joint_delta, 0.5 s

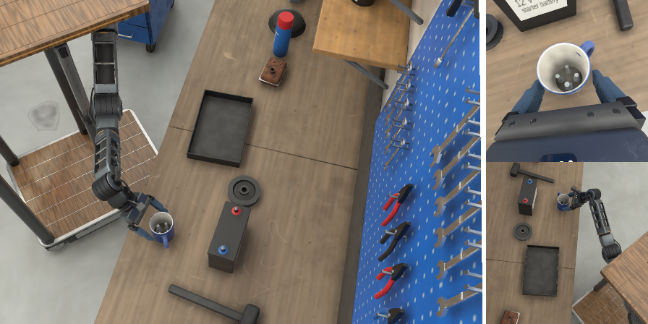R joints 116 65 -7 45 -139 86 -53, 101 -786 64, 40 -52 -75, -80 -60 -1, 94. Torso joints 330. Camera -25 -1381 1564, 29 38 -88, 85 -52 6

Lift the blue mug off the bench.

R493498496468502467486500
